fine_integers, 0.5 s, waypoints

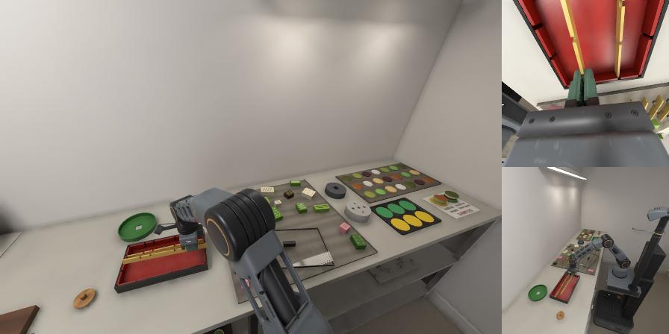R 521 206 78, 0 3 -100, 100 -7 0, 3. Base. Head -18 31. Camera 25 139 691, 81 -27 -51, -31 -95 0
52073,20585,7783,-22817,-21343,-322,306,0,0,0,-3182,5396

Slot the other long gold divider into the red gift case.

52039,21939,6489,-22567,-21545,-387,0,9,0,-2,-3183,5396
